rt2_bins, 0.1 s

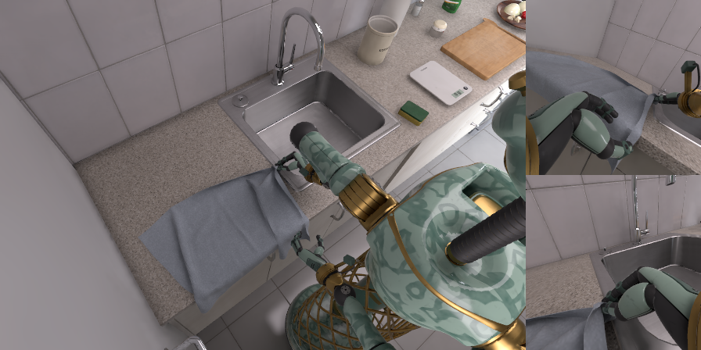R 13 -502 941, 63 -53 -58, -64 -77 0, 0, tips 12 32 105, 18 39 105, 3 39 105. L 92 -252 934, -66 -64 -38, -71 71 3, 42, tips 13 -12 104, 18 -67 105, 4 -67 105. Camera 453 -81 1867, -35 -39 -85, -80 60 5

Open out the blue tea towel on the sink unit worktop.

0 128 128 128 128 128 128 255 128 128 128 128 128 128 128 128 128 128 128 128 128 128 128 120 128 128 128 128 128 128 128 128 128
